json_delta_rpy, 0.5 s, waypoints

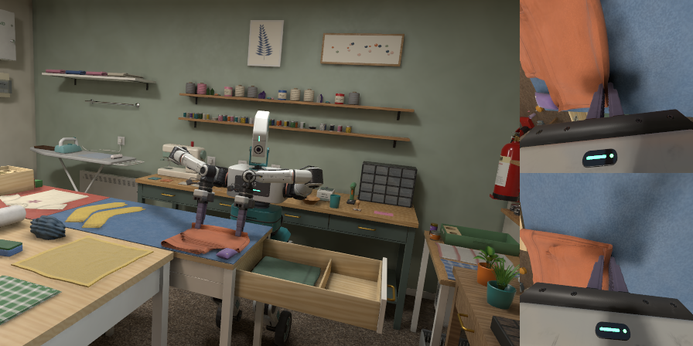R 517 -108 168, 26 1 -97, -97 -1 -26, 13. L 515 92 169, 26 0 -97, -97 0 -26, 9. Base. Camera 1968 670 724, -93 -32 -17, -34 94 8

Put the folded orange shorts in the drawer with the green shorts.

{"right": {"position": {"x": 1.0, "y": -1.2, "z": 7.7}, "rotation": {"roll": -0.4, "pitch": 1.3, "yaw": -0.5}, "grip": 0.05}, "left": {"position": {"x": 0.9, "y": 0.8, "z": 5.4}, "rotation": {"roll": 0.3, "pitch": 1.4, "yaw": 0.0}, "grip": 0.03}}
